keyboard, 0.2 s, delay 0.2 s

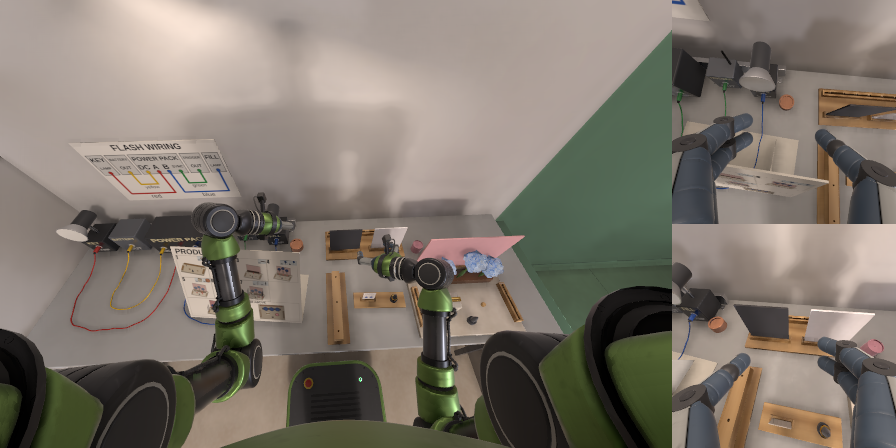R 127 643 371, -17 66 73, 97 -2 25, 74, tips 0 -46 145, 12 45 147, -12 45 147. L -189 572 411, -1 86 50, 100 -1 4, 68, tips 0 43 145, 12 -42 146, -12 -42 146. Base. Camera 1669, 0 80 60, 100 0 0

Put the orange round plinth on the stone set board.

B 10 25 0.0
